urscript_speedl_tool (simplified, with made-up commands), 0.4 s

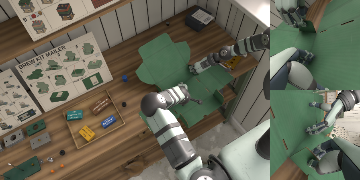R 181 1112 765, -32 82 48, -84 -1 -54, 0, tips 13 35 103, 21 45 105, 3 46 104, -10 46 102. L 110 1167 642, 0 100 4, -8 4 -100, 81, tips 12 13 102, 17 -88 104, 4 -90 105, -10 -89 102. Base. Camera 2030, -11 85 51, 99 13 0

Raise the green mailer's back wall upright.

right: speedl(in_tool([0.064, 0.002, -0.019, -0.01, -0.06, -0.02]), a=5)
right: rq_move(255)
right: set_thumb([0.005, 0.000, 0.000])
right: set_index([0.000, 0.000, 0.000])
right: set_middle([0.000, 0.000, 0.000])
right: set_ring([0.000, 0.000, 0.000])
left: speedl(in_tool([0.000, 0.000, 0.000, 0.00, 0.00, 0.00]), a=5)
left: rq_move(20)
left: set_thumb([-0.002, 0.000, -0.002])
left: set_index([0.000, 0.000, 0.000])
left: set_middle([0.000, 0.003, 0.000])
left: set_ring([0.000, 0.000, 0.000])
set_base([0.000, 0.000, 0.000])
